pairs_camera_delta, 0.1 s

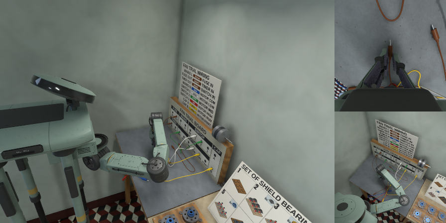R -79 240 1321, -5 82 57, 99 11 -7, 11. Base. Camera 867, 7 -89 -46

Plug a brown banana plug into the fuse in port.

position x=-11 y=-33 z=+4 rotation rx=+0.3 ry=-4.4 rz=-2.3 grip=-10
